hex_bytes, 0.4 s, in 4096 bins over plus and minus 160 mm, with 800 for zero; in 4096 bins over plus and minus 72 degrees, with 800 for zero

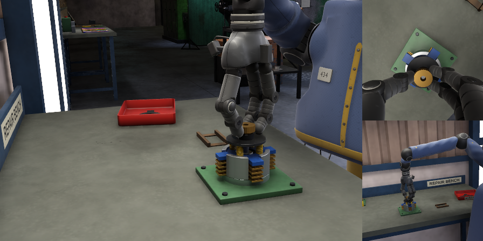R 114 229 775, -1 100 0, 71 1 70, 24, tips 0 -25 176, 15 22 177, -15 21 176. Base. Camera 347, -1 27 96, 100 4 0

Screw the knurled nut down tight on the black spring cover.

8067FB8007F77FCCD1F0D800800800800800800800800800800800800
